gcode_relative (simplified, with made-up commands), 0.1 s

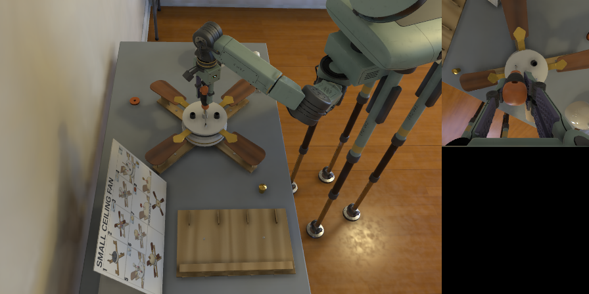R 694 -80 1051, 0 -1 -100, 23 -97 1, 31. Base. Camera 1072 824 2042, -27 -54 -79, -92 39 5

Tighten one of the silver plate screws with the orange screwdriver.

G91 G1 X0.6 Y0.1 Z1.0 A0.0 B0.0 C0.0 S25.5
